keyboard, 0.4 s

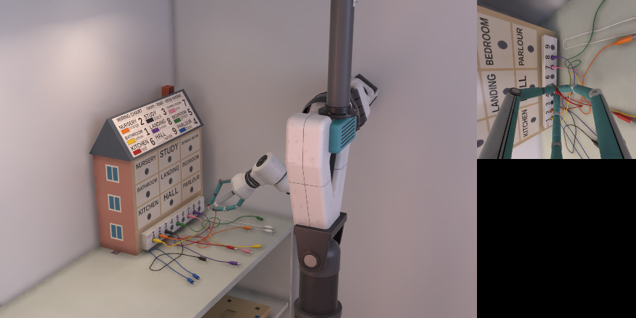R -94 898 2102, -64 62 45, 23 71 -67, 8, tips 0 -10 198, 10 6 199, -9 5 199. Base. Camera 1011, 0 33 94, 100 1 0

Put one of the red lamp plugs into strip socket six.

> a30 f47 w24 i17 q15 l5 x8
